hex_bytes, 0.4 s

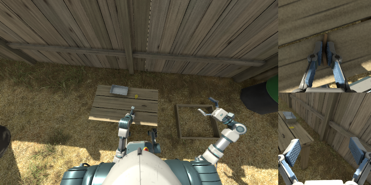R 445 626 159, -70 7 71, 68 -26 69, 96. L -59 873 120, 19 89 42, 91 0 -42, 10. Base. Camera 891, 0 93 36, 100 0 0

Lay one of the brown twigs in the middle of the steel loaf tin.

80080080080080080000098F72B628759802921EE5800800800
